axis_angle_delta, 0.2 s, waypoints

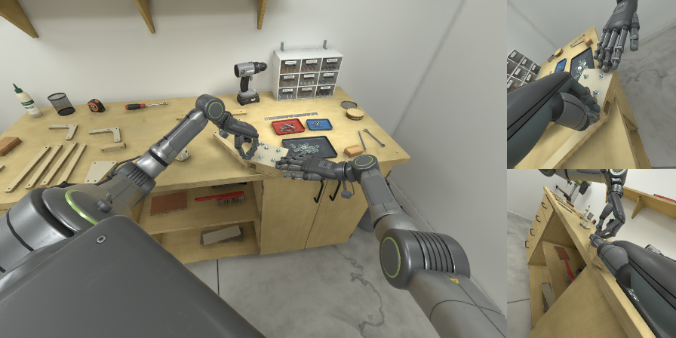R 682 244 911, -3 39 -92, -10 92 39, 27, tips 66 123 89, 30 164 123, 5 171 132, -20 166 123, -47 145 104. L 641 467 976, -1 1 -100, -85 52 1, 1, tips 19 -46 148, 29 -64 149, 7 -67 148, -11 -48 72, -25 -47 65. Camera 121 53 1545, 58 42 -70, 59 -81 0

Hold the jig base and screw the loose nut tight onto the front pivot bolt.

right position: -0.1 -0.1 -0.5; rotation: -0.98 0.17 0.01 1.5; gripper: 1.2; thumb: 0.0 0.0 0.0; index: 0.0 0.1 -0.1; middle: 0.1 -1.0 0.8; ring: 0.0 0.0 0.0; little: 0.1 -0.1 0.0
left position: 0.1 -0.1 0.1; rotation: -0.02 0.00 -1.00 40.2; gripper: 0.0; thumb: 0.0 -1.3 -0.4; index: -0.1 0.4 -0.2; middle: 0.0 0.5 -0.2; ring: -0.1 -0.1 -0.4; little: 0.0 -0.1 -0.4
